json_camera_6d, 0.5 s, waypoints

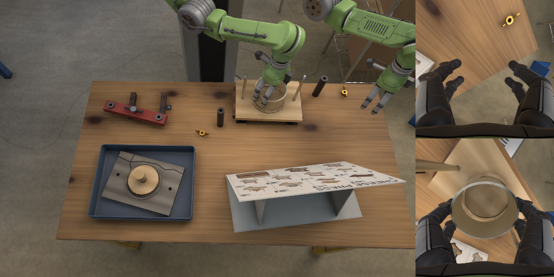R 222 -168 1022, 2 43 90, 68 -66 30, 100, tips 19 -58 148, 18 58 148, -18 56 148, -18 -56 148. L 564 -134 969, 5 44 89, 63 -71 32, 85, tips 18 50 146, 18 -50 147, -18 -50 147, -18 50 147. Base. Camera 1790, -2 -42 -91
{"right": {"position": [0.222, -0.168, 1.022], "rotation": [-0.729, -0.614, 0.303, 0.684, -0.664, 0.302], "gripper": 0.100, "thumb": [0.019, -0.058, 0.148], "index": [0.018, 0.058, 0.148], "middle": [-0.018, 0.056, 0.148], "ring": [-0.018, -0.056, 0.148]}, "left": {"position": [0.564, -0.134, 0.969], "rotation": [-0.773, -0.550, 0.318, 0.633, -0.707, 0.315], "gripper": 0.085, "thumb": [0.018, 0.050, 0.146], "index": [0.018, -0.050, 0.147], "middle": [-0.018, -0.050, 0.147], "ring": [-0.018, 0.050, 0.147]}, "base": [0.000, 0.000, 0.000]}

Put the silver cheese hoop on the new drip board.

{"right": {"position": [0.225, -0.170, 1.026], "rotation": [-0.729, -0.612, 0.305, 0.684, -0.668, 0.295], "gripper": 0.085, "thumb": [0.018, -0.047, 0.149], "index": [0.019, 0.043, 0.149], "middle": [-0.017, 0.041, 0.149], "ring": [-0.017, -0.042, 0.149]}, "left": {"position": [0.564, -0.134, 0.969], "rotation": [-0.773, -0.549, 0.319, 0.633, -0.707, 0.316], "gripper": 0.084, "thumb": [0.018, 0.051, 0.147], "index": [0.018, -0.050, 0.147], "middle": [-0.018, -0.050, 0.147], "ring": [-0.018, 0.050, 0.147]}, "base": [0.000, 0.000, 0.000]}
